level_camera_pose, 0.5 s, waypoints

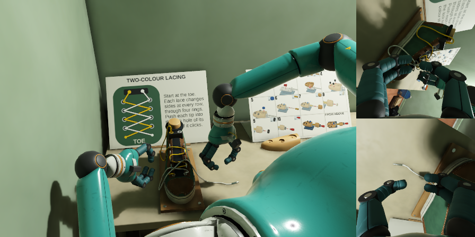R 108 535 749, -5 100 -3, -88 -6 -47, 32, tips 0 -25 129, 12 24 130, -12 24 130. L -103 495 712, 50 50 71, 24 -86 45, 13, tips 0 16 130, 12 -15 131, -12 -14 131. Base. Camera 613, -2 44 90, 100 5 0
R527634437495600497412494453032t500500500i500500500m500500500 L474624428550550571524414545013t500500500i500500500m500500500 B500500500

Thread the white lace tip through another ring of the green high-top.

R531646438499600500461500408032t500500501
